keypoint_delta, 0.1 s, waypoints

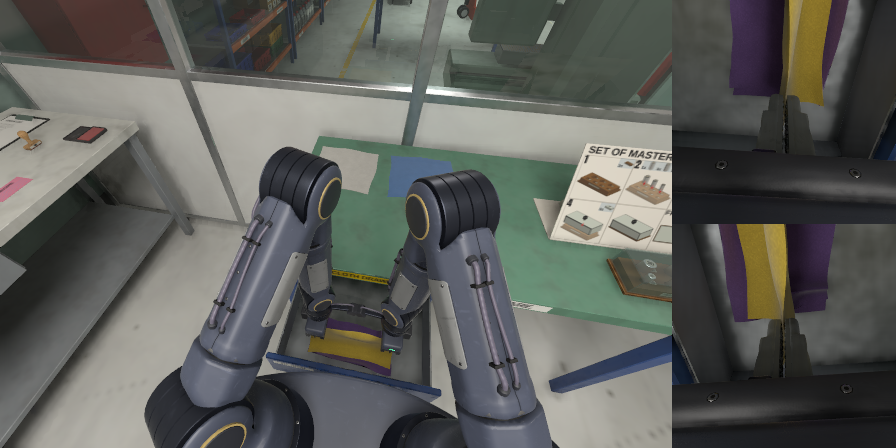R 142 802 252, 1 100 0, 20 0 98, 2. L -42 801 288, 0 100 0, -20 0 -98, 2. Base. Head 10 50. Camera 1586, 0 77 64, 100 0 0

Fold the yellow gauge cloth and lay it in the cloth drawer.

R505519525500501504498501496 L506519524499501505497501496 B500500500 E499501
